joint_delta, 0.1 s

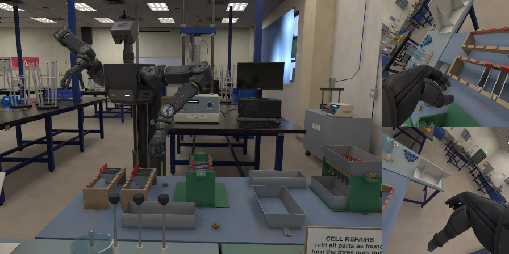R joints 143 23 -115 127 -89 66 -80, 410 -25 496, 0 0 -100, 100 0 0, 81, tips 13 -10 103, 18 89 104, 3 90 105, -11 90 102, -24 88 86. L joints 38 99 -76 117 47 -32 53, 358 462 203, -14 2 -99, -98 -13 14, 18, tips 13 -24 105, 20 -54 105, 6 -54 105, -8 -34 55, -18 -33 50. Torso joints 912. Base. Camera 1379 1298 562, -83 -53 -17, -54 84 1

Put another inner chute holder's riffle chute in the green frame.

L465431560457745545032501t500499500m500500500r500500500l500500500 B500500500
